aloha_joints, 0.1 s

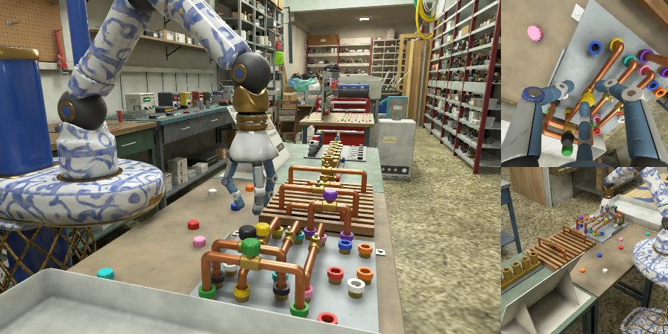R joints 0 33 -14 98 10 49 -18, 537 -86 96, 1 0 -100, 100 1 1, 37, tips 0 -27 147, 23 13 147, -23 13 147. Torso joints 591. Base. Camera 738 -719 338, -30 92 -24, 95 31 -1
[0.002, 0.580, -0.236, 1.711, 0.172, 0.856, -0.318, 0.26, 0.000, -0.027, 0.147, 0.023, 0.013, 0.147, -0.023, 0.013, 0.147, 0.591, 0.000, 0.000, 0.000]

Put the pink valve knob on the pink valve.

[-0.009, 0.489, -0.236, 1.926, 0.164, 0.738, -0.328, 0.26, 0.000, -0.026, 0.147, 0.022, 0.013, 0.147, -0.022, 0.013, 0.147, 0.591, 0.000, 0.000, 0.000]
